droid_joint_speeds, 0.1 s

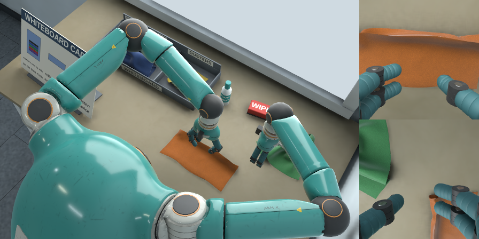R joints 97 81 -72 114 95 -84 -125, 464 -269 130, -1 -1 -100, -100 0 1, 34, tips 0 -26 146, 12 25 147, -12 25 147. L joints 129 24 -98 97 -76 67 5, 392 -92 99, 0 0 -100, 0 -100 0, 40, tips 0 29 145, 12 -28 147, -12 -28 146. Torso joints 408. Base. Camera -176 -375 1264, 44 30 -85, 60 -80 3

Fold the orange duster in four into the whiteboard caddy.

[0.00, 0.00, 0.00, 0.00, 0.00, 0.00, 0.00, 0.73, 0.000, 0.000, 0.000, 0.000, 0.000, 0.000, 0.000, 0.000, 0.000, -0.06, -0.04, -0.05, -0.04, -0.06, -0.05, 0.00, 0.68, 0.000, 0.000, 0.000, 0.000, 0.000, 0.000, 0.000, 0.000, 0.000, 0.000, 0.000, 0.000, 0.00]
